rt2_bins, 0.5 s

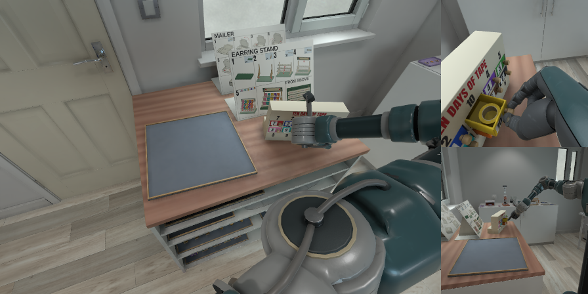R 174 -678 921, 39 -51 -77, -79 -61 0, 0, tips 16 36 124, 17 57 125, 6 45 63, -10 43 56, -22 42 51. Base. Head -50 48. Camera 101 -67 1421, 43 -51 -74, -77 -64 0

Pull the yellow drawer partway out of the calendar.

0 128 128 128 128 128 128 229 127 115 130 126 141 130 128 126 131 128 126 131 128 127 129 128 128 128 128 128
